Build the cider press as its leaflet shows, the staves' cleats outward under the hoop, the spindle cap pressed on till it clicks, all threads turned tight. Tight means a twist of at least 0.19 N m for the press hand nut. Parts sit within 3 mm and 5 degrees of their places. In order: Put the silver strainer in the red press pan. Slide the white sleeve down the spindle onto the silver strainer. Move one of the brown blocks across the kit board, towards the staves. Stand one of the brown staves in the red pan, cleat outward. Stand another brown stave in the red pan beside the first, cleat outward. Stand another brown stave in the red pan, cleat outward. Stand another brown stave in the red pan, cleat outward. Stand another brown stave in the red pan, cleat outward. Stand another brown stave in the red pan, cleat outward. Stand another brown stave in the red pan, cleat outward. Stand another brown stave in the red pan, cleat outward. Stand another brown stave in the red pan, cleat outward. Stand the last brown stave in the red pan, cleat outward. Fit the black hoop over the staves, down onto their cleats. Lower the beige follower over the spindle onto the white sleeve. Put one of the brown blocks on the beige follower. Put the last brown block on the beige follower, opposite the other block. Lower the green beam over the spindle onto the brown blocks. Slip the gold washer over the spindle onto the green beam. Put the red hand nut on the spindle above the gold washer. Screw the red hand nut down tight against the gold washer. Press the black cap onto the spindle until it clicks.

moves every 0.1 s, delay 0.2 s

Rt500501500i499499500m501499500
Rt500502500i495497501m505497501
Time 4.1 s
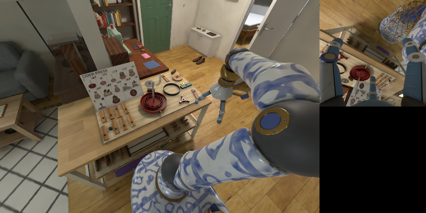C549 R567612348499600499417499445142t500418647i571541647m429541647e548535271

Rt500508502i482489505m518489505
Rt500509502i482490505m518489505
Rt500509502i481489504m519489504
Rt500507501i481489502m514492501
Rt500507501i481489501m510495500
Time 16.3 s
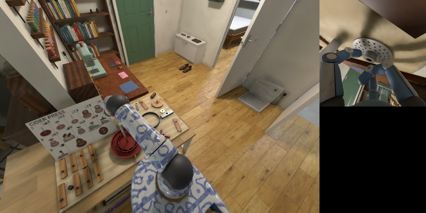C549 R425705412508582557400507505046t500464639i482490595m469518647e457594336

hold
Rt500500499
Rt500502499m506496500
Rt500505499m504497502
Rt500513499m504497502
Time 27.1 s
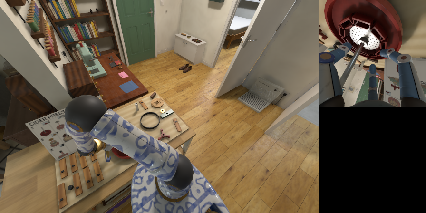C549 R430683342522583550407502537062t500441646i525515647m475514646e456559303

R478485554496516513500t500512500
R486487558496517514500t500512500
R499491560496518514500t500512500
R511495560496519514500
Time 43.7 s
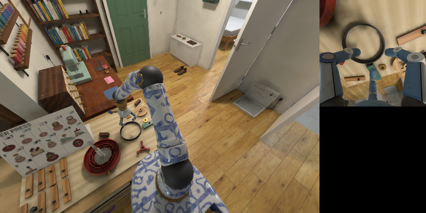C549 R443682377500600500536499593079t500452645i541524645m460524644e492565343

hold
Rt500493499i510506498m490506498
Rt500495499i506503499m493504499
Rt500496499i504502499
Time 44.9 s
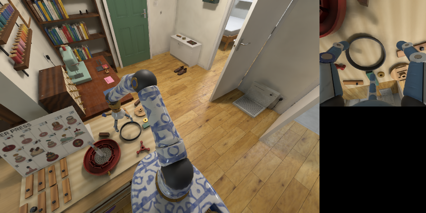C549 R428686372501600496523503597115t500434646i557533647m443533647e483572344

R446511481496486502500t500506500i489494500m510494500
R454510484497488502500t500507500i490494500m510494500
R466507488498491502500t500508500i490494500m510494500
R478504492499494501500t500508500i490494500m510494500
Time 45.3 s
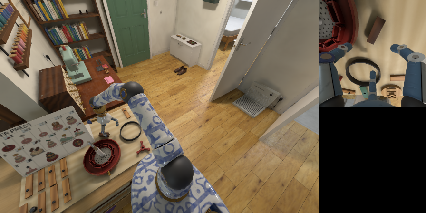C549 R405690364501600490502510600092t500441646i544526647m455526647e470586344

R490502496500497501500t500509500i490494500m510494500
Rt500509500i496497500m509495500
Rt500510500i496497500m505497500
Rt500512500i497498500m503498500
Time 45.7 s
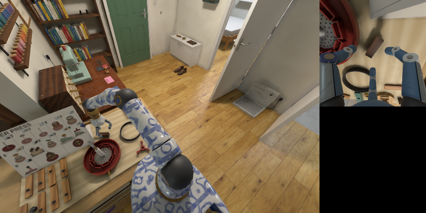C549 R400691362501599489497511599070t500451647i534520647m465520647e466590342

Rt500501500i496498499m503498499
Rt500504499i491495498m508495498
Rt500504500i499500500m501500500
Rt500504500i498499500m502499500
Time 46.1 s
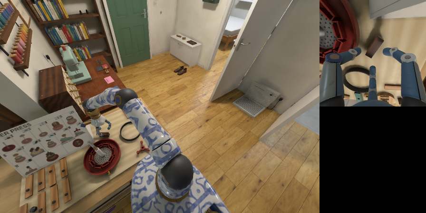C549 R400691362500599490497510599055t500459646i529517646m471516646e466590342

Rt500500501i503502501m496502501
Rt500501500
Rt500502500
Rm499501500
R497501501500501500500
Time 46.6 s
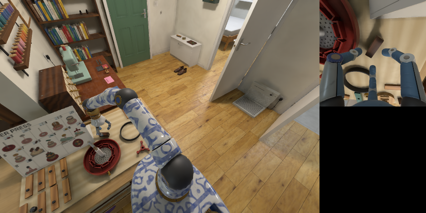C549 R400691362500599490497510599054t500463647i529517646m471517646e466590342

R491503502500502500500
R490509501500502500500
R494516500
R499520500
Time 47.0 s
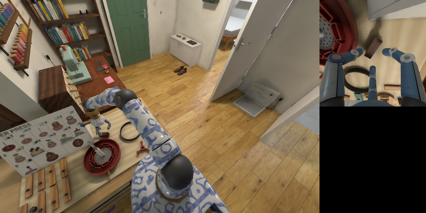C549 R398692362500599490498510599054t500465647i530517646m470517647e464592342

R500520501
R500515500500500500500
R500507500
hold
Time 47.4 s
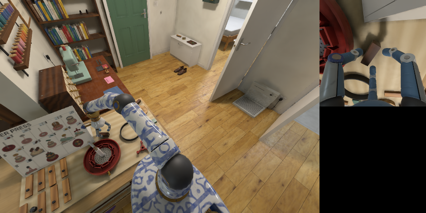C549 R396699363500599489499511599054t500465647i530517646m470518647e462598341

hold
hold
Rt500508500i496498501m504498501
hold
Rt500508500i496498501m504498501
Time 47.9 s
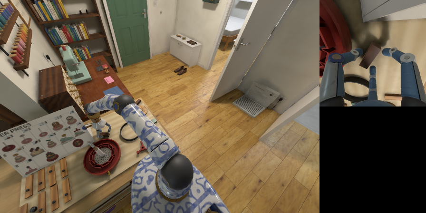C549 R396701363500599489499511599053t500465647i530517647m470517647e462599341

Rt500506500i495497501m505497501
Ri495497500m505497500
Ri494496499m506496499
Rt500503500i493496499m507496499
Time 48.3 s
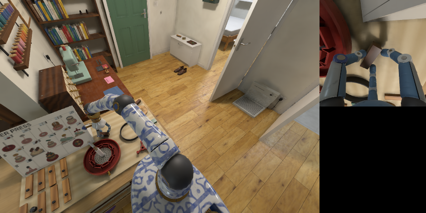C549 R396701363500599489499511599039t500475647i525514648m475515648e462599342

Rt500504500i493495499m507496499
Rt500506498i494495498m506495498
Rt500508497i493493497m506494498
Rt500509496i493492496m506493497
